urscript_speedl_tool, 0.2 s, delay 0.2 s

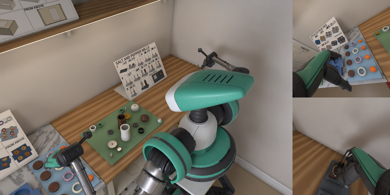R 459 944 1470, -28 93 24, 60 -2 80, 10, tips 17 29 107, 18 63 108, 6 45 63, -10 43 56, -22 42 51. L -334 798 480, 0 100 0, 88 0 -47, 96, tips 15 12 123, 21 -106 124, 4 -106 125, -13 -107 122, -28 -104 102. Base. Camera 1037, 0 65 76, 100 0 0

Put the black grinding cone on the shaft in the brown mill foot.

speedl(in_tool([-0.025, -0.001, 0.067, 0.00, 0.00, 0.00]), a=5) # right
rq_move(255) # right
set_thumb([0.000, 0.000, 0.000]) # right
set_index([0.000, 0.000, 0.000]) # right
set_middle([0.000, 0.000, 0.000]) # right
set_ring([0.000, 0.000, 0.000]) # right
set_little([0.000, 0.000, 0.000]) # right
speedl(in_tool([0.000, 0.000, 0.000, 0.00, 0.00, 0.00]), a=5) # left
rq_move(0) # left
set_thumb([0.000, 0.000, 0.000]) # left
set_index([0.000, 0.000, 0.000]) # left
set_middle([0.000, 0.000, 0.000]) # left
set_ring([0.000, 0.000, 0.000]) # left
set_little([0.000, 0.000, 0.000]) # left
set_base([0.000, 0.000, 0.00])
